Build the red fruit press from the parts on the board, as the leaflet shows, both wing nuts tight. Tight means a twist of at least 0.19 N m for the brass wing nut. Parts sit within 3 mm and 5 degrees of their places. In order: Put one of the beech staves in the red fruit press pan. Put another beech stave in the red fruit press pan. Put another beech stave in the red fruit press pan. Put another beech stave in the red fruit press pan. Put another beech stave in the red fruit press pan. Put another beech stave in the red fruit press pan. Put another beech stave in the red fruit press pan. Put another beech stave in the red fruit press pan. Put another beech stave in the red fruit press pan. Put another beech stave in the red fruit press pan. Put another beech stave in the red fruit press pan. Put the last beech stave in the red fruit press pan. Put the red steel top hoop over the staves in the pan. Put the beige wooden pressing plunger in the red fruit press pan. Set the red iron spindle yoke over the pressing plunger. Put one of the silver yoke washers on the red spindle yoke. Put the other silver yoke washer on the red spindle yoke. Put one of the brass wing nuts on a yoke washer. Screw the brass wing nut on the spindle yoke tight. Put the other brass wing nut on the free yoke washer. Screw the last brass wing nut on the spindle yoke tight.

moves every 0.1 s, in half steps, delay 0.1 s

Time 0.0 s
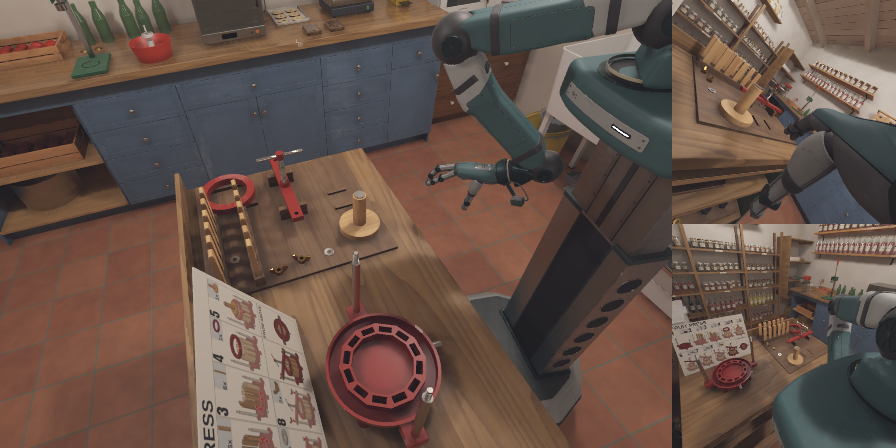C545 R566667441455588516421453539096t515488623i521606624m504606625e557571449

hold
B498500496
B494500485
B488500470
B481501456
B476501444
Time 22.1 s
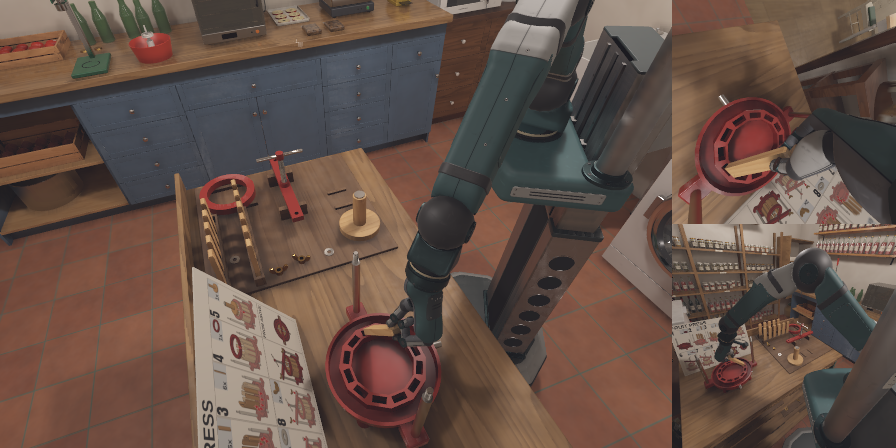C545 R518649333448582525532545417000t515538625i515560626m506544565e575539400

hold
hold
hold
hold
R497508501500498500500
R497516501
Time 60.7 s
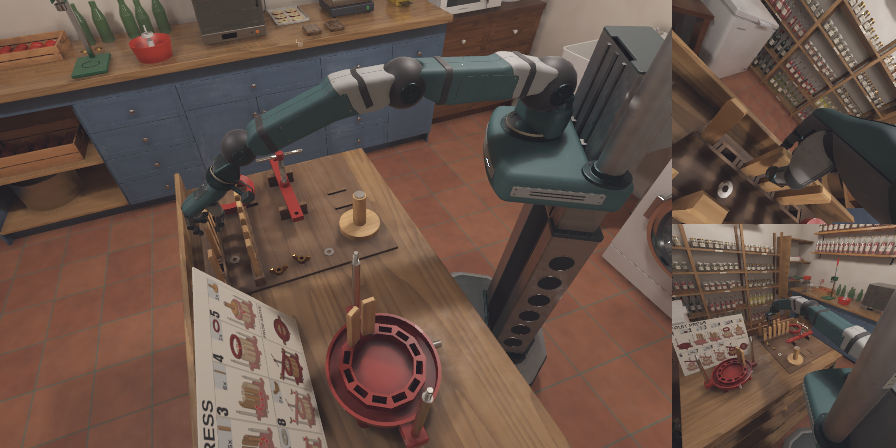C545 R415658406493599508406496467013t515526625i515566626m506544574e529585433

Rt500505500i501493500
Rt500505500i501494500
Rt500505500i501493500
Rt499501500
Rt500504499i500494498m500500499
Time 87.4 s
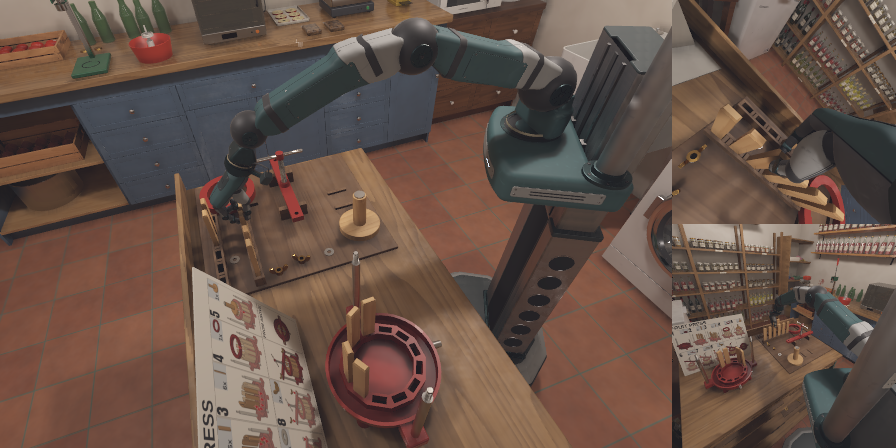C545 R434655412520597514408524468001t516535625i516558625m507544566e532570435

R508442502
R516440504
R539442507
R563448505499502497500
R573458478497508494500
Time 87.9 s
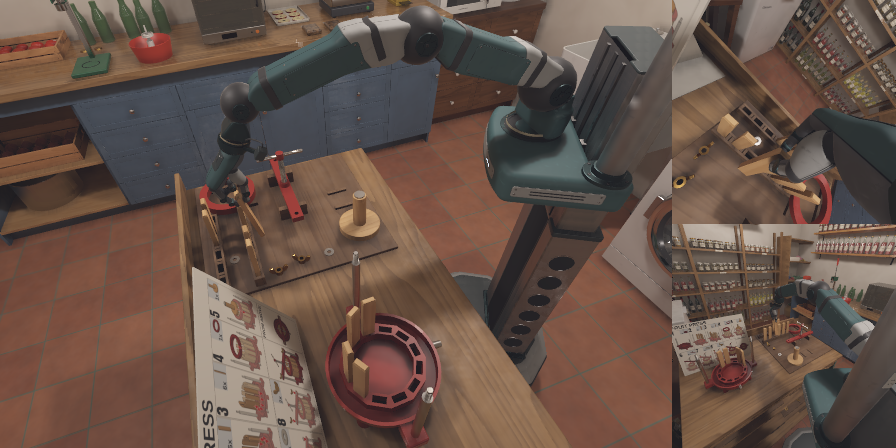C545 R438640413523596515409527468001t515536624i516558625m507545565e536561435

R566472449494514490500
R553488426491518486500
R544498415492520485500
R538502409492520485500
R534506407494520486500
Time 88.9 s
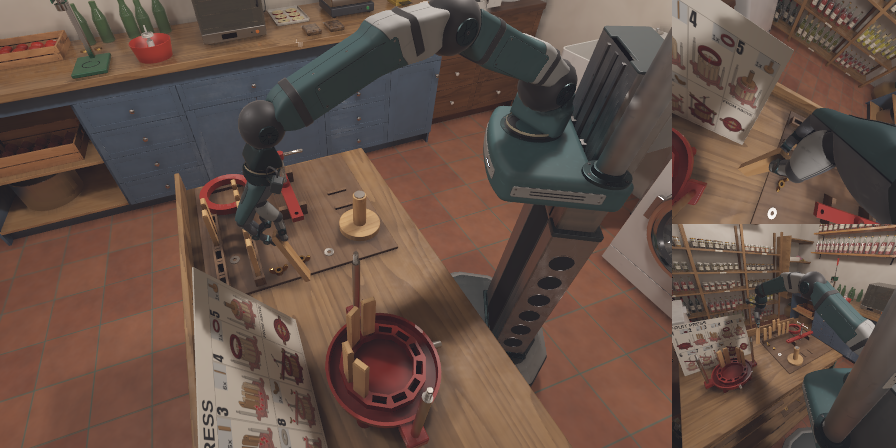C545 R465635374545589495411545494001t515536624i516558625m507545565e544555419

R533508409500520487500
R533510409502520488500
R533512413503520490500
R532530431502514492500
R531546451503508495500
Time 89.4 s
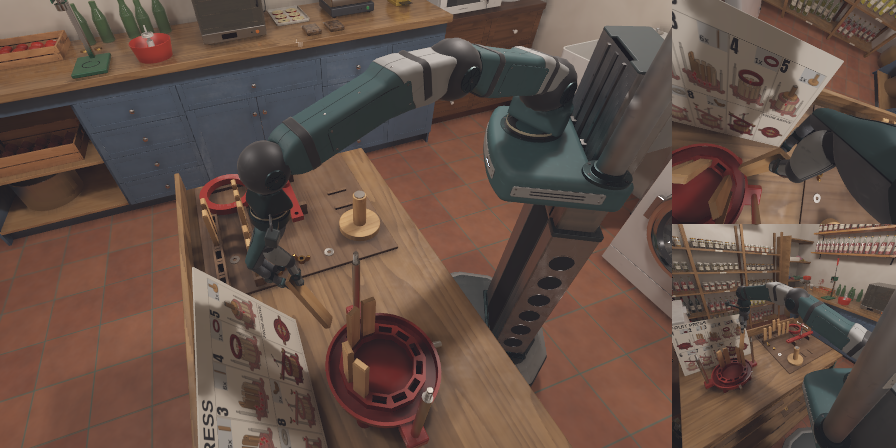C545 R474638349554583486417555511001t515536624i516558625m507545565e544570406

R524550472
R517544486500500500500
R509526496
hold
hold
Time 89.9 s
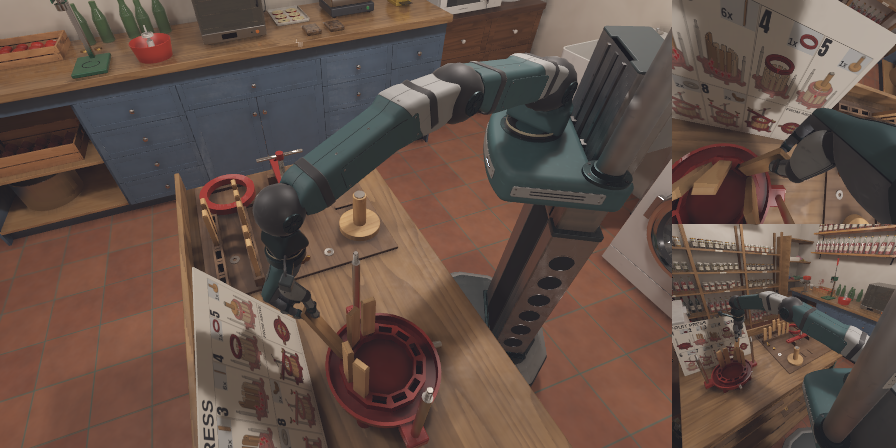C545 R480649341555582485419557515001t515536624i516558625m507545565e545576401

hold
hold
hold
hold
hold
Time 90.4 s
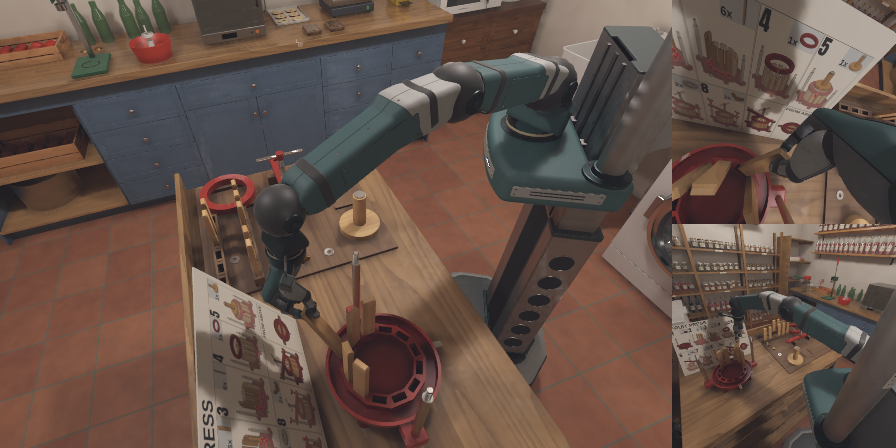C545 R480649341555582485419557515001t515536624i516558625m507545565e545575401

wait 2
R503504495500498500500
R504508488
R503510490
R501510498
R499506502
hold
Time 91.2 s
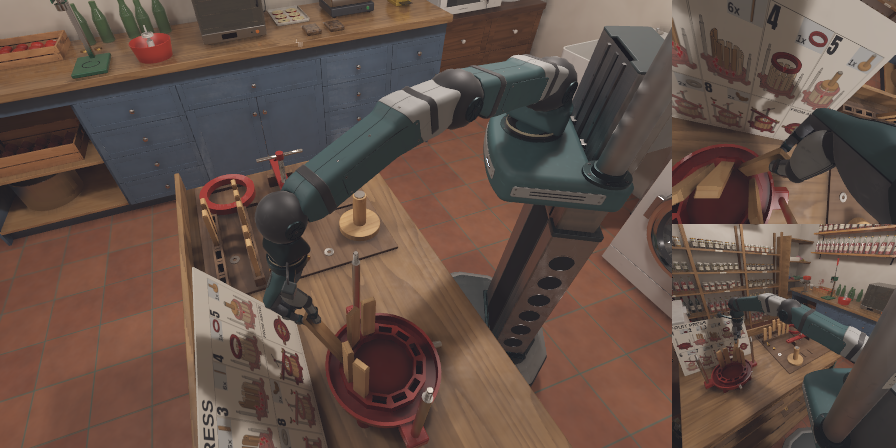C545 R480651339555582485419557514001t515536624i516558625m507545565e545578400

R500500504
R501498507
R501498507
R503502504
R503506499
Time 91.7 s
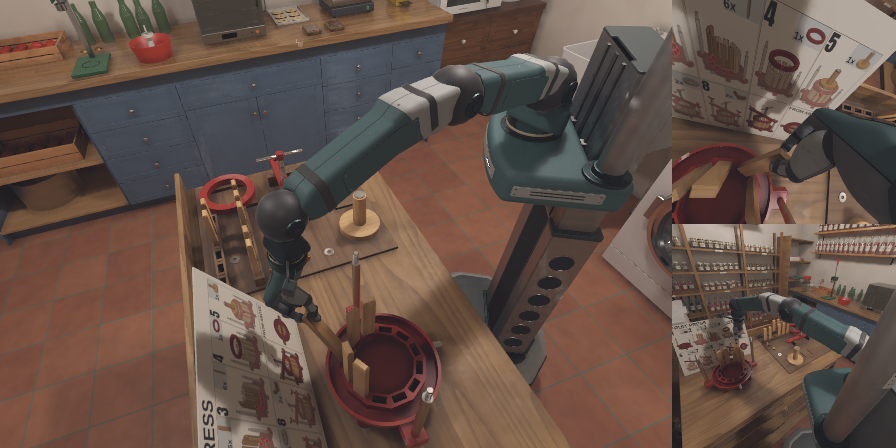C545 R480651341555582485419557514001t515536624i516558625m507545565e545576401

R505506498
R516500500
R526494498t499507498m500500499
R529492497
R528494495
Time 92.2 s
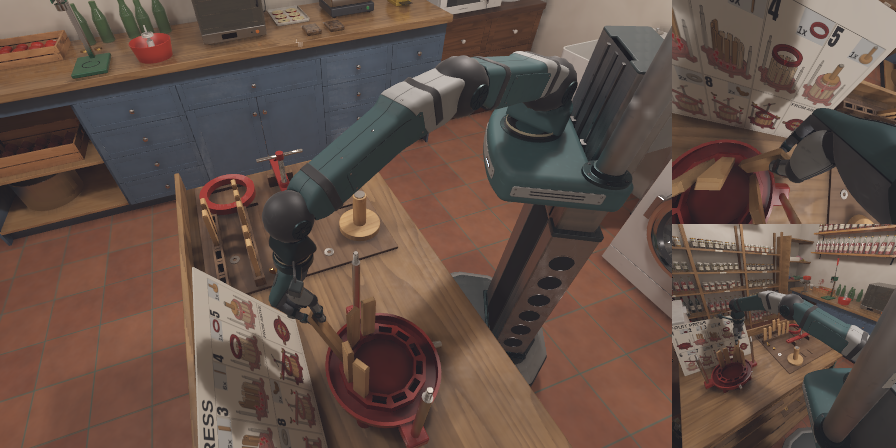C545 R483651340555582485419557514001t515536624i516558625m507545565e547572401

R527496487
R527496480500500500500
R526498477
R526502477
R525502484
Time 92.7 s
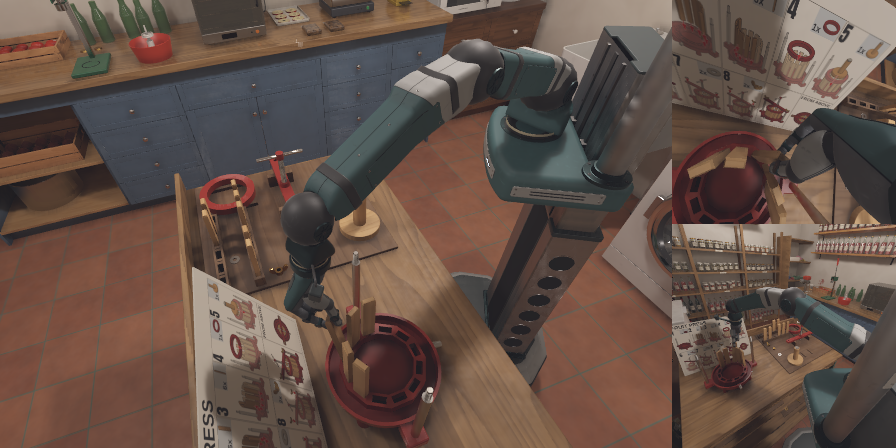C545 R490650336555582485419557514002t514534625i516559625m507545564e551566399

R524500490
R519502494t501510497i501492498
R513506498
R505510498
R503508499
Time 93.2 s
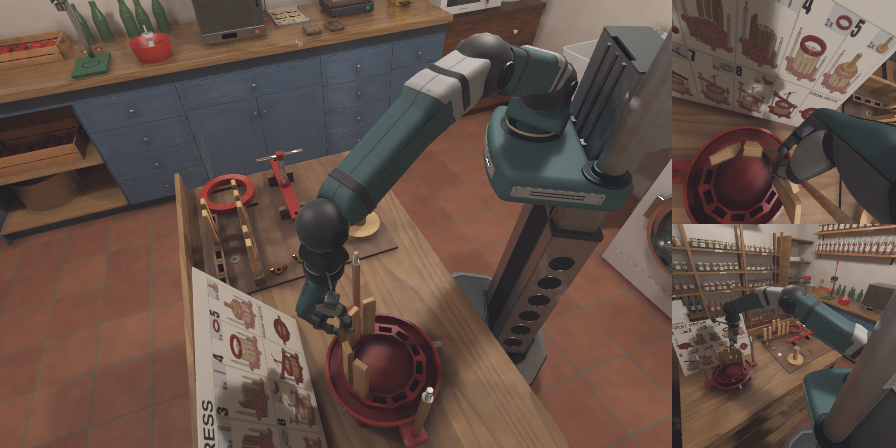C545 R495651334555582485419557513005t514533625i515561626m507545564e553564398

R503504499
hold
hold
Rt501505499i501495499
Rt499500500i500499500
Rt500498500i500502500
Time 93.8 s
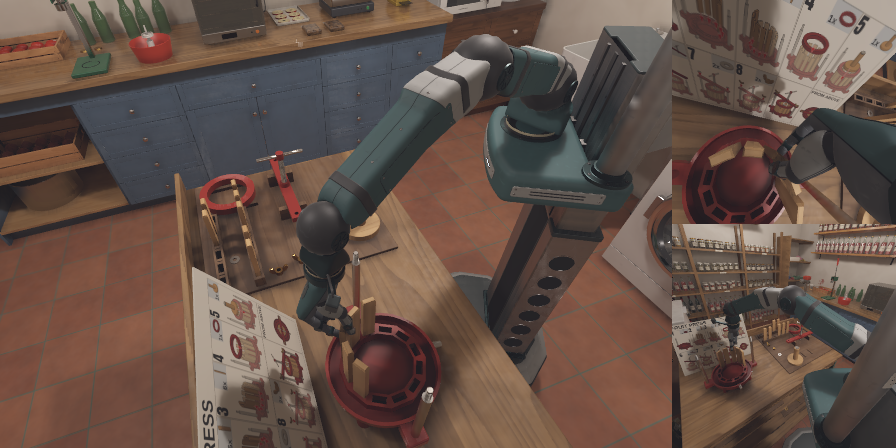C545 R495652334555582485419557513006t515533625i515562626m507545564e553564398

Rt500496500i500504500
Rt501491499i500510499m500500502
Rt501487499i500513499m500499505
R500500500500500500500t501492499i500508499m500500505
Ri500502500m500500506
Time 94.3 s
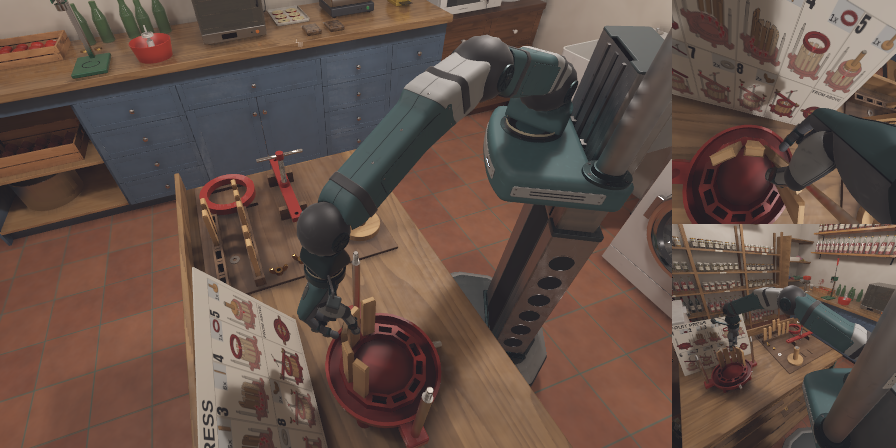C545 R495652334555582485419557514022t515522625i515573625m507544567e553564398

Rt500501500m500500505
hold
Rm500499502
hold
hold
R500472500
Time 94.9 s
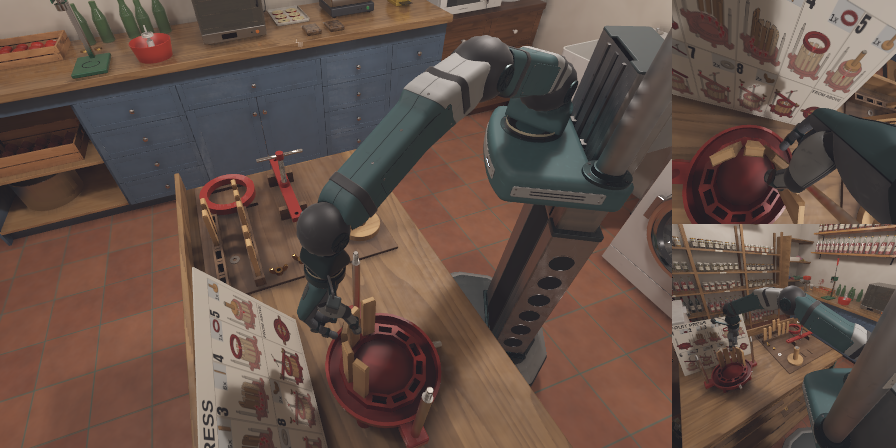C545 R495652334555582485419557514022t515521624i515573626m507543574e553564398

R497446505m499500501
R481448524498498504500
R461468543495494509500
R443488560493490512500
R433498573492490514500
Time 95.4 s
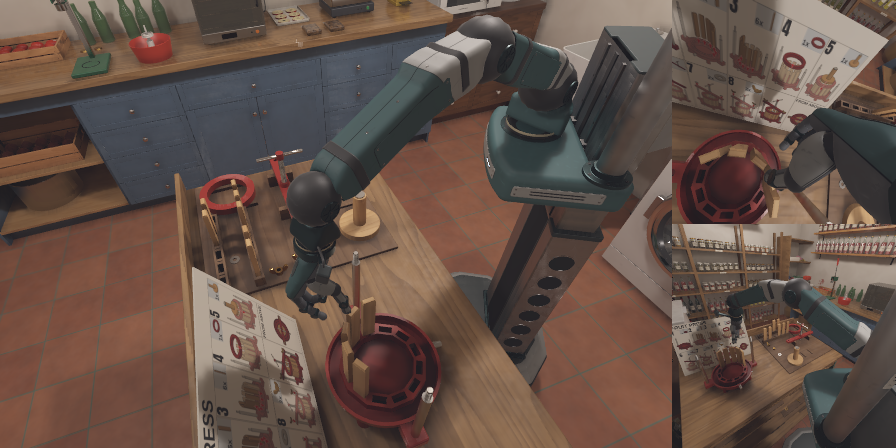C545 R489642340552584484416554510022t515521624i515573626m506543574e553558402

R432502577494490515500
R431502578495490518500
R429502578497488519500
R429502578497488519500
R431504578499490518500
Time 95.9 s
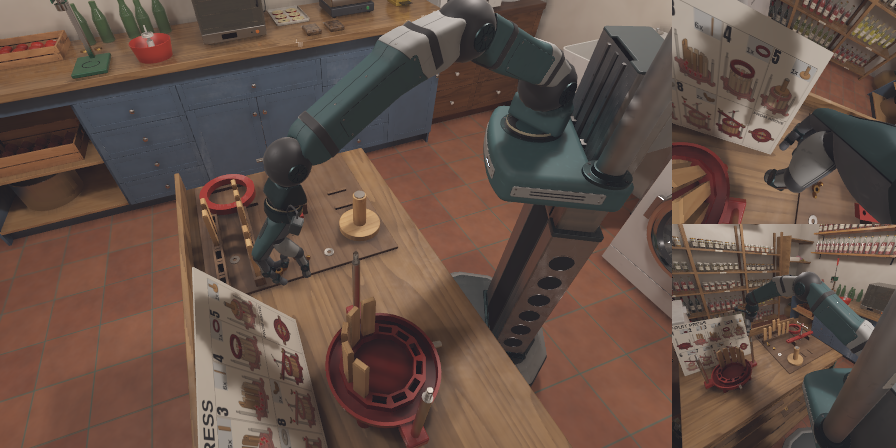C545 R470643360541590485409541498022t515521624i515573626m506543574e548554413

R431502578501490519500
R429502578500488521500
R429504578502488522500
R431504578505490521500
R431502578506490519500
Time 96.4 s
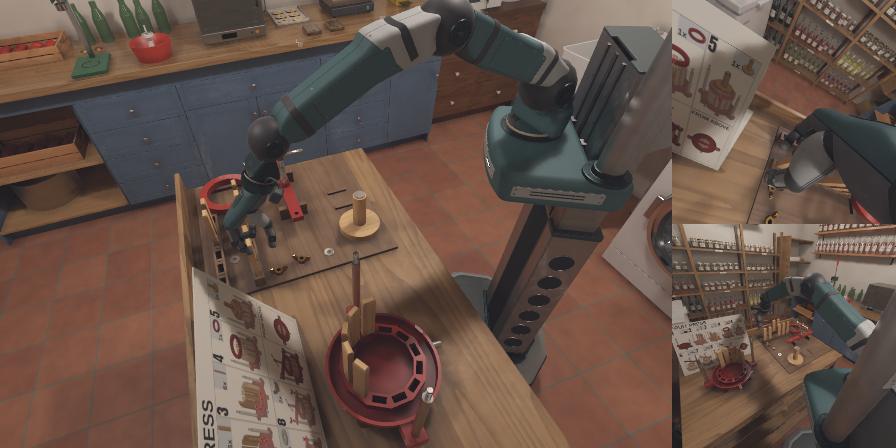C545 R451644381525596490404524489022t515521624i515573626m506543574e543555423

R431502578507488520500
R432504577508488523500
R430502576509488521500
R432504577512490520500
R431504578511490522500
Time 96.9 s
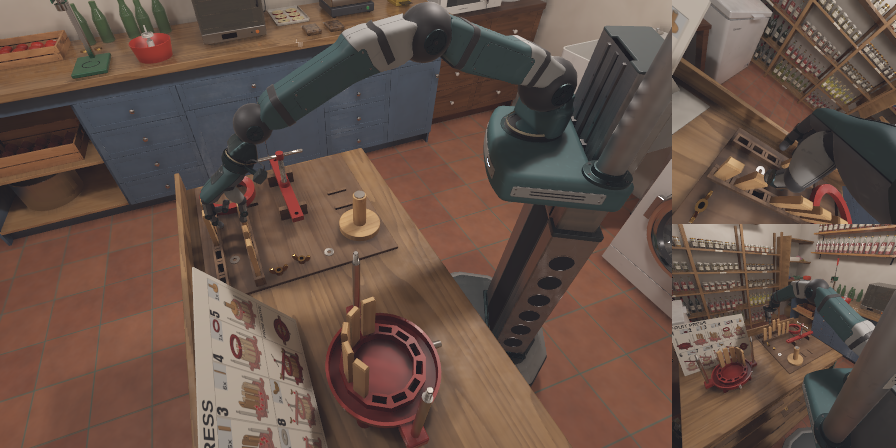C545 R431645402507600499402507479022t515521624i515573626m506543574e536561431

R432504577514490521500
R432504575515488519500
R434506571515490519500
R444504563513492518500
R455502551510494515500
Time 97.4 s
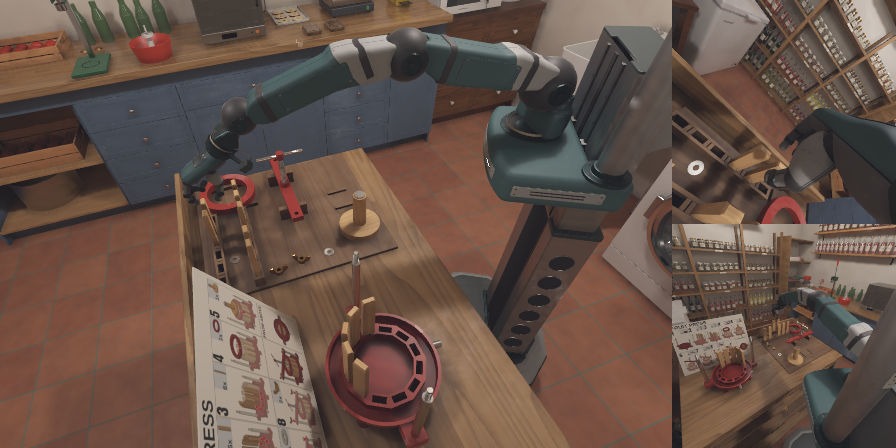C545 R412646422489599512405493470022t515521624i515573626m506543574e530574439

R476500528507496508500
R492502511
hold
hold
hold
hold
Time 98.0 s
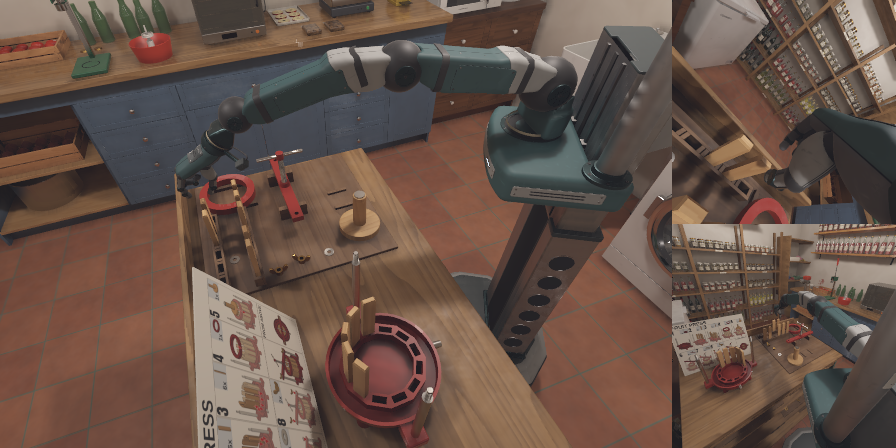C545 R408647427484597516406490467022t515521624i515573626m506543574e528580442

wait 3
R501524498
R501548498
R500554500
R500544500
R500524500
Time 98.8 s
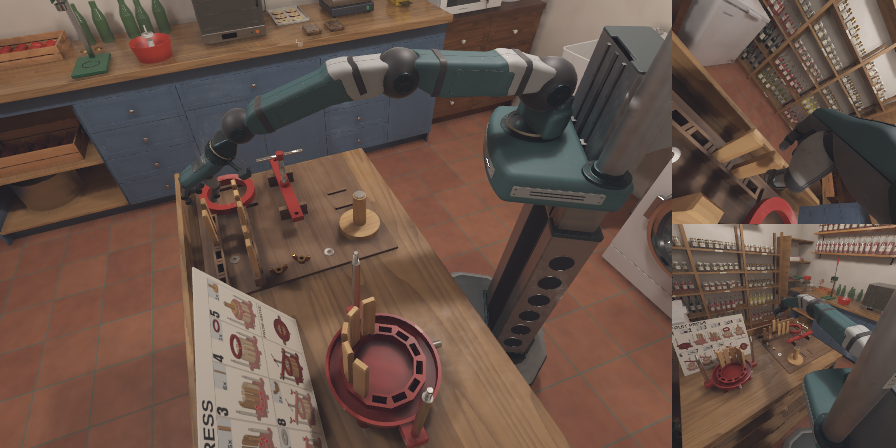C545 R408654427484598515406490467022t515521624i515573626m506543574e527584441

hold
hold
hold
Rt500505500i500494500
hold
Rt500505500i500494500
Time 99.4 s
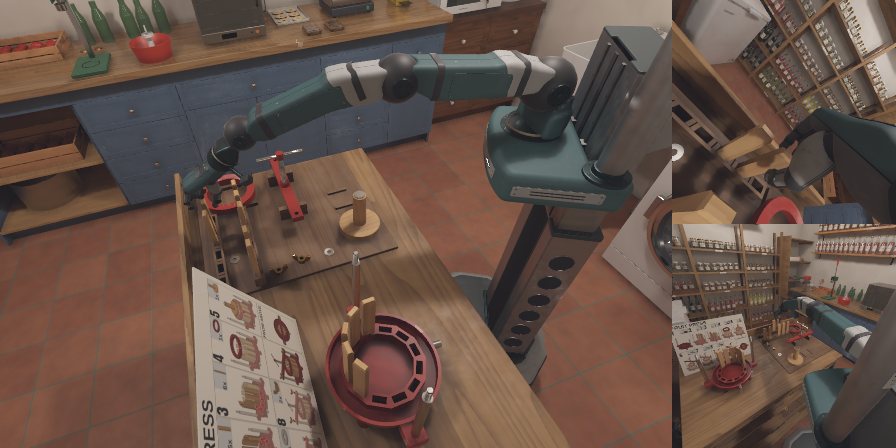C545 R408657427484598515406490467019t515523624i515571626m506543574e527586441

Rt500504500i500494500
Rt500504500i500494500
Rt500504500i500494500
Rt500504500i500494500
Rt499504500i500494500
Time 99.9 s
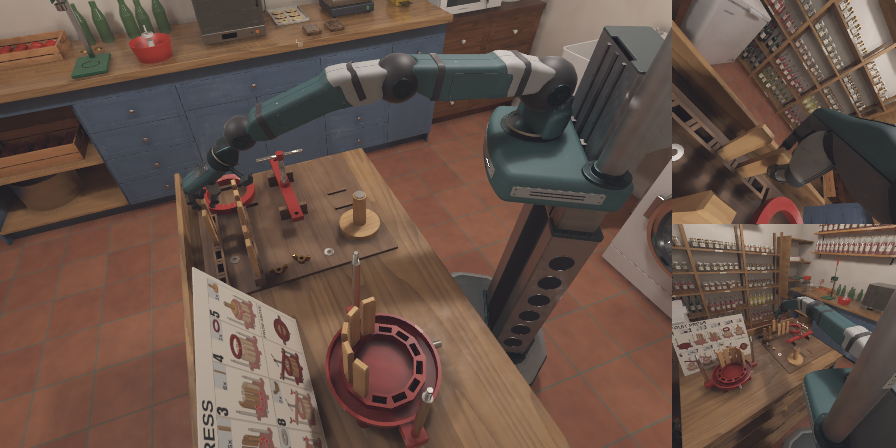C545 R408657427484598515406490467008t515530624i516562626m506543574e527586441

Rt500505500i501493500
Rt500505500i501493500
Rt500501499i500496499
Rt501504498i501494497m500500499
Rt500507497i501492496m501500497
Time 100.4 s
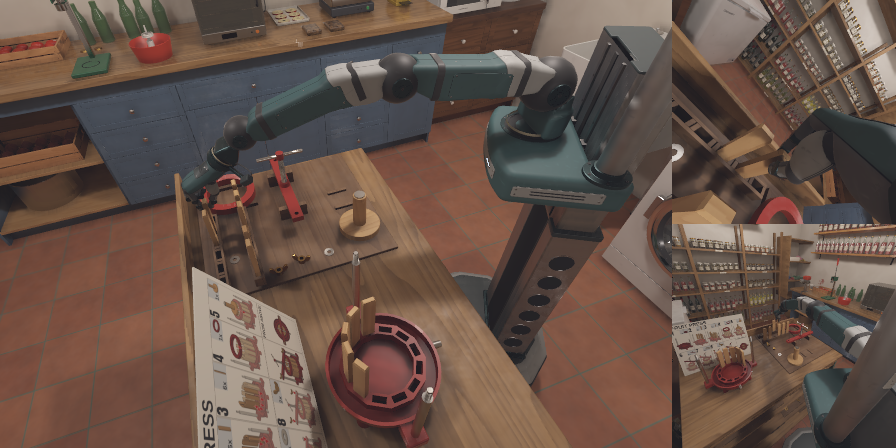C545 R408657427484597515406490467003t515532625i516556627m506543574e527586441

Rt501509498i501494497
Rt500510498i501492498m500500497
Rm500500497
hold
Rt501508498m500500497
